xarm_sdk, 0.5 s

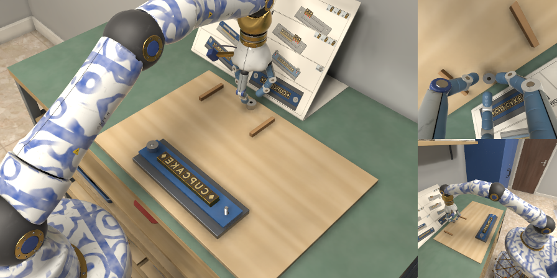R 656 163 65, -1 1 -100, 88 47 -1, 33, tips 0 -24 146, 21 12 147, -21 12 146. Base. Camera 103 -476 778, 39 58 -72, 82 -58 -2
arm.set_servo_cartesian([655.9, 163.5, 64.8, -179.6, -0.8, 118.0])
arm.set_gripper_position(194)
arm.move_thumb(0.0, -24.3, 146.4)
arm.move_index(21.2, 11.8, 146.5)
arm.move_middle(-20.8, 12.2, 146.2)
base.move(0.0, 0.0, 0.0)

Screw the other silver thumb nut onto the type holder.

arm.set_servo_cartesian([658.4, 164.0, 54.9, -180.2, -0.8, 120.0])
arm.set_gripper_position(195)
arm.move_thumb(0.0, -24.2, 146.5)
arm.move_index(20.7, 12.2, 146.8)
arm.move_middle(-20.5, 11.8, 146.2)
base.move(-0.1, 0.0, 0.0)
